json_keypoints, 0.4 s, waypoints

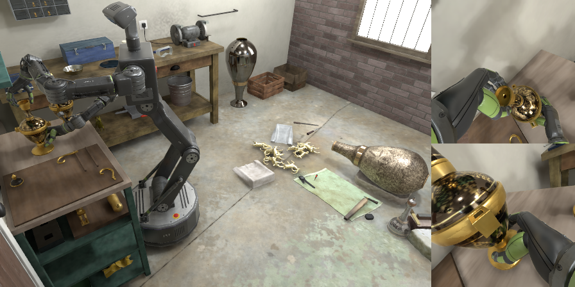R 597 12 843, 65 60 -46, 68 -73 -1, 64, tips 15 7 124, 24 86 126, 7 87 125, -10 40 66, -22 39 60. L 602 15 1096, 0 0 -100, -99 -14 0, 50, tips 10 -14 124, 23 -78 125, 4 -81 126, -13 -72 121, -28 -74 109. Base. Camera -20 1547 1785, -19 -79 -58, -97 24 0
{"right": {"points": [519.1, -60.2, 898.5, 568.2, 43.2, 843.1, 625.6, -18.8, 842.6], "thumb": [15.1, 7.1, 124.1], "index": [23.8, 86.5, 125.7], "middle": [6.8, 86.5, 125.2], "ring": [-9.8, 40.0, 65.8], "little": [-21.7, 38.8, 59.6]}, "left": {"points": [602.0, 14.9, 1215.6, 567.0, 9.9, 1095.7, 636.4, 20.0, 1095.5], "thumb": [10.4, -14.2, 123.9], "index": [22.7, -78.2, 125.4], "middle": [4.4, -80.6, 125.5], "ring": [-13.2, -72.2, 121.5], "little": [-27.9, -74.2, 109.4]}, "base": [0.0, 0.0, 0.000]}

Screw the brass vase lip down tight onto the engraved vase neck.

{"right": {"points": [519.1, -61.7, 899.7, 567.6, 41.3, 842.9, 625.3, -20.7, 842.9], "thumb": [15.2, 6.6, 124.1], "index": [23.8, 86.7, 125.7], "middle": [6.7, 86.8, 125.3], "ring": [-9.9, 39.9, 65.8], "little": [-21.4, 38.9, 58.9]}, "left": {"points": [602.7, 16.6, 1215.6, 555.3, 10.0, 1095.8, 649.0, 23.8, 1095.4], "thumb": [14.0, -2.8, 124.2], "index": [21.2, -91.6, 125.5], "middle": [4.4, -90.0, 125.6], "ring": [-12.8, -88.6, 121.4], "little": [-26.9, -89.1, 109.4]}, "base": [-0.1, -0.1, 0.000]}
